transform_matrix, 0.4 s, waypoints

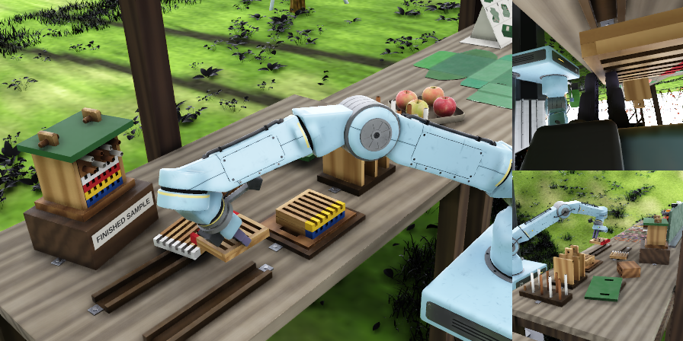R 418 466 122, -3 -57 -82, 100 -4 -1, 9. Base. Camera -295 1087 771, 64 -60 -47, -71 -70 -8
matrix: 0.026 0.999 -0.033 0.418 0.818 -0.040 -0.573 0.466 -0.574 -0.012 -0.819 0.122; gripper: 0.009
base: 0.000 0.000 0.000

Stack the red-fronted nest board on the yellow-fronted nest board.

matrix: 0.386 0.878 -0.283 0.421 0.717 -0.478 -0.507 0.428 -0.581 -0.007 -0.814 0.128; gripper: 0.000
